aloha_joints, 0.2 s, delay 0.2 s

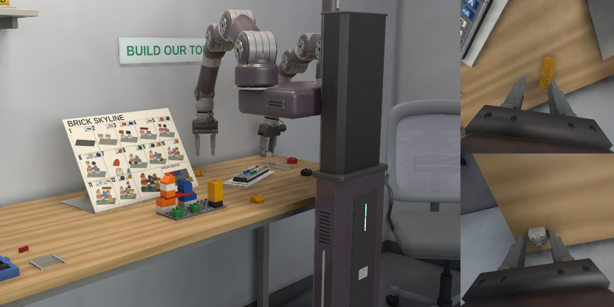R joints 26 86 12 39 7 34 -30, 571 -416 805, 17 0 -99, 2 100 0, 47. L joints -23 63 27 55 0 36 -15, 509 -3 865, -1 0 -100, 62 79 0, 46. Torso joints 825. Base. Camera -1057 1357 1261, 71 -68 -19, -69 -72 -1
[-0.403, 1.091, 0.468, 0.957, 0.002, 0.631, -0.264, 0.49, 0.446, 1.508, 0.208, 0.675, 0.130, 0.594, -0.532, 0.50, 0.825, 0.000, 0.000, 0.000]

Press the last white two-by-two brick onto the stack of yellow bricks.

[-0.372, 1.200, 0.424, 0.867, -0.002, 0.650, -0.291, 0.49, 0.447, 1.540, 0.199, 0.652, 0.128, 0.590, -0.530, 0.00, 0.825, 0.000, 0.000, 0.000]
